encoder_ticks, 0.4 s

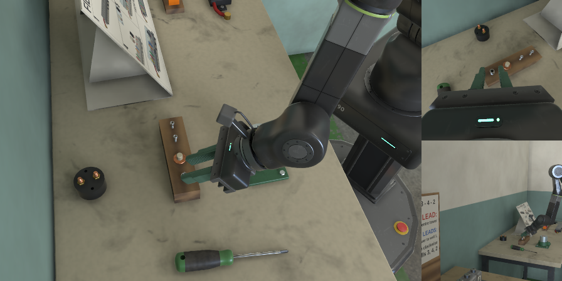R joints 7 49 118 -124 41 -14, 543 -141 79, 46 -60 -66, -79 -61 0, 30. Torso joints 475. Camera 803 160 731, -41 -41 -82, -74 67 4
2124,2604,3390,634,2511,1885,30,475

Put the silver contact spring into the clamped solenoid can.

2142,2636,3369,602,2515,1904,30,475
